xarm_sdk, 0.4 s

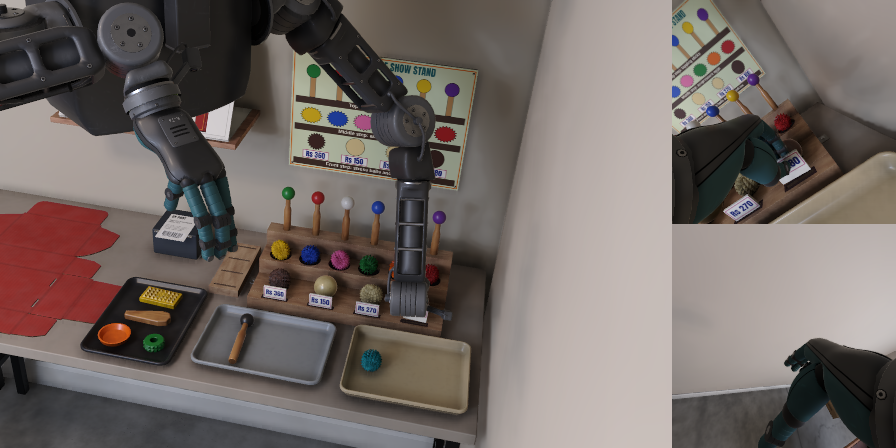R 422 -201 668, 0 0 -100, 100 0 0, 96, tips 15 -12 123, 21 106 124, 4 106 125, -13 107 122. L 239 496 77, -19 26 -95, 55 -77 -33, 0, tips 16 -49 121, 22 -64 125, 5 -66 125, -10 -40 66. Base. Camera 1091 -641 1170, -60 60 -53, 68 73 7
right.set_servo_cartesian([421.7, -200.6, 667.7, -180.0, 0.0, 90.0])
right.set_gripper_position(850)
right.move_thumb(14.9, -12.0, 123.1)
right.move_index(21.1, 105.7, 124.2)
right.move_middle(3.9, 106.3, 125.3)
right.move_ring(-12.5, 106.7, 121.6)
left.set_servo_cartesian([239.2, 496.3, 76.9, -161.0, 0.3, 35.7])
left.set_gripper_position(2)
left.move_thumb(15.9, -49.4, 120.6)
left.move_index(21.6, -63.6, 125.0)
left.move_middle(4.7, -65.6, 125.0)
left.move_ring(-9.9, -40.3, 65.9)
base.move(0.0, 0.0, 0.0)

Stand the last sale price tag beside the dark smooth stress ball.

right.set_servo_cartesian([421.8, -200.5, 667.7, -179.9, 0.0, 90.0])
left.set_servo_cartesian([238.9, 497.8, 76.8, -161.0, 0.2, 35.7])
left.set_gripper_position(0)
left.move_thumb(16.7, -54.7, 118.2)
left.move_index(21.2, -58.5, 123.5)
left.move_middle(4.7, -64.3, 124.6)
left.move_ring(-9.9, -40.4, 66.4)
base.move(-0.2, -0.1, 0.0)
